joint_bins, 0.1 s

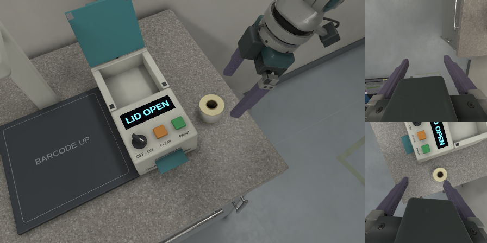R joints -43 41 12 123 25 -67 41, 191 -360 1105, 27 -15 -95, -40 -92 3, 80. L joints 65 8 -85 107 67 -98 96, 241 -14 1222, 0 0 -100, 0 -100 0, 80. Torso joints 907. Camera 401 -144 1514, -21 -43 -88, -89 46 -2

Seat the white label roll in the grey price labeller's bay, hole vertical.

119 120 137 123 124 144 130 255 128 128 128 128 128 128 128 255 128
